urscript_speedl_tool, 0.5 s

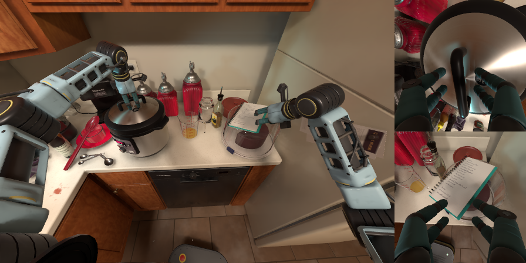R 273 340 414, -7 76 64, 99 0 10, 43, tips 19 -30 131, 19 30 131, -19 30 131, -19 -30 131. L -309 343 543, -12 96 24, 45 27 -85, 50, tips 19 33 131, 19 -33 131, -19 -33 131, -19 34 131. Base. Head 10 45. Camera 625, 0 71 71, 100 0 0

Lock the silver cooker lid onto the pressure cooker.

speedl(in_tool([0.000, 0.000, 0.001, 0.00, 0.00, 0.00]), a=5) # right
rq_move(156) # right
set_thumb([0.000, 0.000, 0.000]) # right
set_index([0.000, 0.000, 0.000]) # right
set_middle([0.000, 0.000, 0.000]) # right
set_ring([0.000, 0.000, 0.000]) # right
speedl(in_tool([-0.003, -0.003, -0.134, -0.05, 0.07, 0.02]), a=5) # left
rq_move(140) # left
set_thumb([0.000, -0.002, -0.001]) # left
set_index([0.000, 0.000, 0.000]) # left
set_middle([0.000, 0.000, 0.000]) # left
set_ring([0.000, -0.004, 0.000]) # left
set_base([0.000, 0.000, 0.000])
set_head([0.00, 0.00])
